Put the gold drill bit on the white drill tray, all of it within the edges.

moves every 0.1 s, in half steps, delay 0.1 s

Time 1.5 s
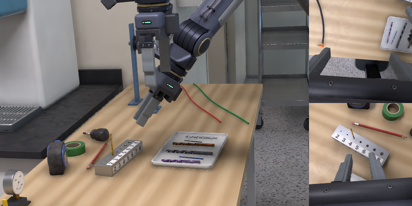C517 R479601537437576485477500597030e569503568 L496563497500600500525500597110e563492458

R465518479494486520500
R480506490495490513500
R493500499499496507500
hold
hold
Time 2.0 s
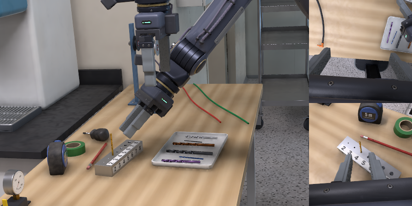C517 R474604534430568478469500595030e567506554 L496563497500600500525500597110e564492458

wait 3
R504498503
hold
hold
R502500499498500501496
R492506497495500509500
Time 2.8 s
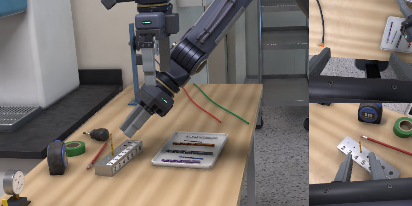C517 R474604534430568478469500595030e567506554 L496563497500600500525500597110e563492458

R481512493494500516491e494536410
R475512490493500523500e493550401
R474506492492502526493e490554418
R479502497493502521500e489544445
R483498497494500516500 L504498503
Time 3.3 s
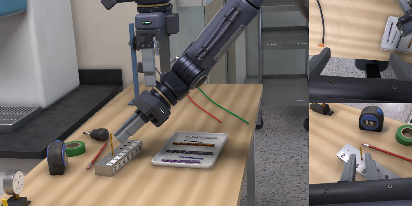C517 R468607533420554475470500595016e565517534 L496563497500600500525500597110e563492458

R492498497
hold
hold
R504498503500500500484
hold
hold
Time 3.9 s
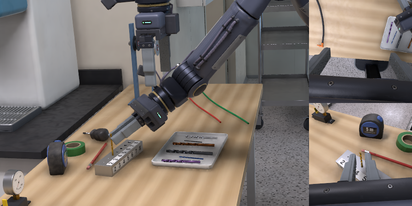C517 R466607532418550473469500595016e565519532 L496563497500600500525500597110e564492458

hold
hold
hold
hold
hold
R501492502
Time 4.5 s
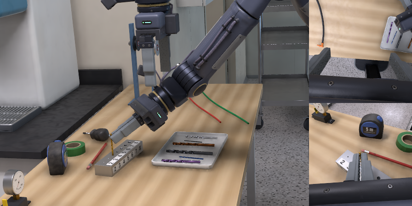C517 R466607532418550473470500595003e565519532 L496563497500600500525500597110e564492458

R501484502
R503474501
R503470501
R503472501503502496500
R504474503504506489500
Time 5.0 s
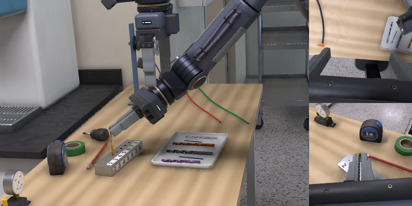C517 R466601532418551474470500595003e567514535 L496563497500600500525500597110e564492458

R508480507506510480500
R511488514507512472500
R511488519508514470500
R511486523507514472500
R517486527507514472500e482498624
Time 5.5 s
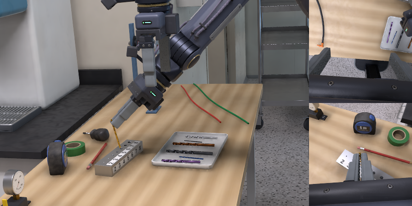C517 R468597536430570487481500598003e567505561 L496563497500600500525500597110e564492458

R525492530507514468500e487508588
R531496527505514464500e490512558
R535498527502516463500
R539502526501516464500
R541504525501516464500
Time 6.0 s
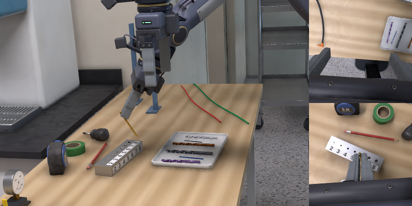C517 R476596543454589498495500600003e565507576 L496563497500600500525500597110e564492458

R544508523501514464500
R548510521501514464500
R552512520501516464500
R552516515499516465500
R553518512497516466500
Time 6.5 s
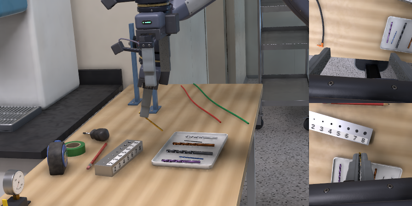C517 R488599548485599502509500600003e562510579 L496563497500600500525500597110e564492458

R554522510497516466500
R552524506495516467500
R552528502492516466500
R548530499492514466500
R545534496492514466500
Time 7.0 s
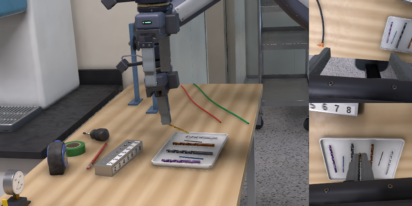C517 R502607550516599496524500597003e557516580 L496563497500600500525500597110e564492458

R535530494492514470500
R525524497494512478500
R514516498496506487500
R508508498497502495500
hold
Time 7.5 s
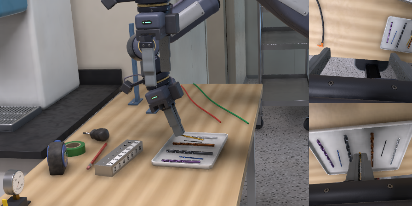C517 R507613548533594489531500595003e553522581 L496563497500600500525500597110e564492458

hold
R503498501500500500500
R507506501497500495500
R509514500496500487500
R509522500494500483500
R506524499494500483500
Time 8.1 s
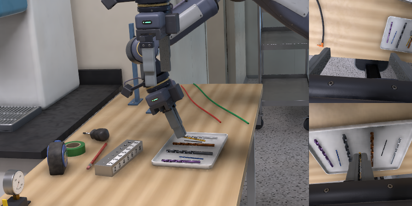C517 R508615548539591487531500595003e550526582 L496563497500600500525500597110e564492458

R506522499
R504518500498500496500
R503514501
R501508502
R501504502
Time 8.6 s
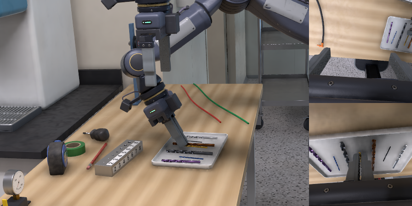C517 R509620548545588485532500595003e547531582 L496563497500600500525500597110e564492458

hold
hold
hold
R503498501500500500511
hold
hold
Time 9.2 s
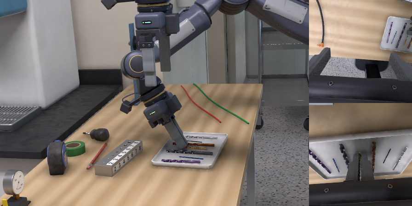C517 R509620548545588485532500595010e547531582 L496563497500600500525500597110e564492458

R502498499
R502484499
R502462499
R503442501503500507500
R506434499507500519500
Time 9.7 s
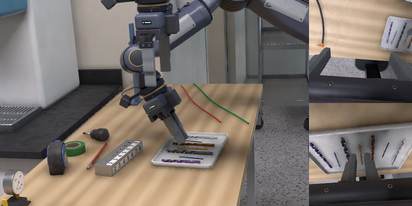C517 R509613548543589486532500595014e550527582 L496563497500600500525500597110e564492458

R508432498509500527500
R508434498509500529500e553430508
R506446499509500527526
R504462500507500519500
R504476500503500512500
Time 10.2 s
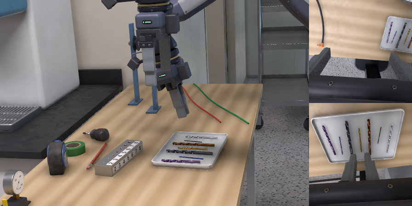C517 R510599548521597493532500595014e563510583 L497563497500600500525500597110e563492458

hold
hold
hold
hold
hold
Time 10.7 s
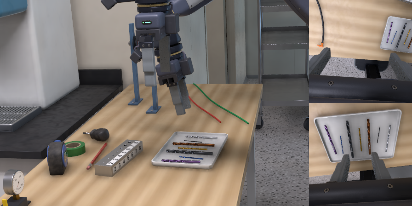C517 R510597548519598494532500595040e564508583 L496563497500600500525500597110e563492458

hold
hold
hold
hold
hold
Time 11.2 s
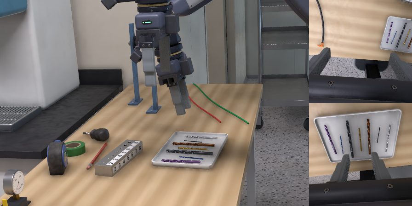C517 R510597548519598494532500595040e564508583 L496563497500600500525500597110e564492458

done
